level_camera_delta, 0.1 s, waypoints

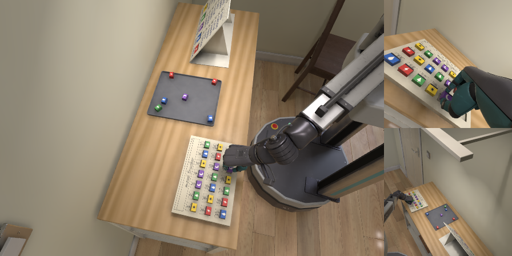R 149 805 286, 0 100 1, -98 0 22, 0, tips 15 34 121, 15 64 122, 7 33 70, -7 29 65, -16 31 57. Base. Camera 855, 1 87 49, 100 -1 0

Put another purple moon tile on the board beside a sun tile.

R500501499499500500500t502514495i502486496m500500500r500500499l500500501 B499500500
